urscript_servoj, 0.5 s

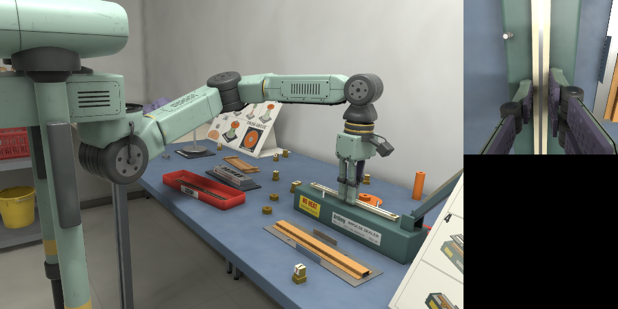R joints -18 109 87 89 71 93 18, 700 -263 940, 0 0 -100, -100 1 0, 16. Torso joints 618. Base. Camera 17 -745 1246, 55 79 -27, 82 -57 2
servoj([-0.3058, 1.9011, 1.5193, 1.5528, 1.2412, 1.6274, 0.3171])
rq_move(222)
set_torso([0.618])
set_base([0.000, 0.000, 0.0000])

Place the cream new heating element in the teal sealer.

servoj([-0.3065, 1.8960, 1.5255, 1.5591, 1.2467, 1.6208, 0.3142])
rq_move(192)
set_base([0.000, 0.000, -0.0001])
